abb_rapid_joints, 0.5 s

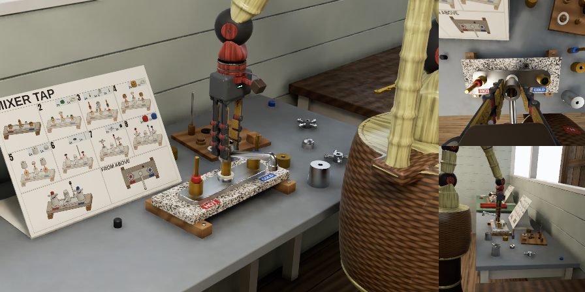R joints -38 6 41 105 0 27 27, 380 278 143, 0 0 -100, 20 -98 0, 36. Torso joints 294. Base. Camera -808 1242 810, 72 -57 -40, -60 -80 4
MoveAbsJ [-38.4,5.8,41.3,105.4,0.0,27.3,27.1], vmax, fine, tool0;
g_MoveTo 35.9;
Set_torso [293.7];
Set_base [0.0,0.0,0.0];

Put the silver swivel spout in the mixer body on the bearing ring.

MoveAbsJ [-38.5,9.1,43.0,103.8,0.1,24.4,27.1], vmax, fine, tool0;
g_MoveTo 0.0;
Set_base [0.0,0.2,0.0];
